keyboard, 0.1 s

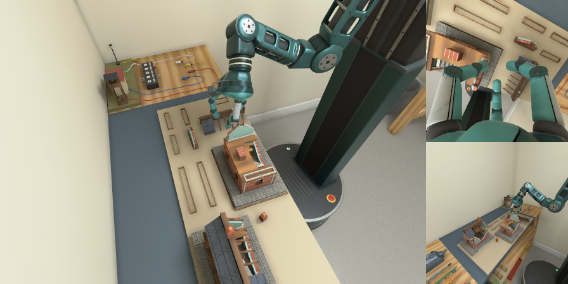R 21 525 489, -24 96 -15, -20 10 97, 40, tips 0 -28 152, 24 14 152, -24 14 153. Base. Camera 705, -3 80 60, 100 4 0

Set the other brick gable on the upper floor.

> a18 f11 w6 k1 e3 l2
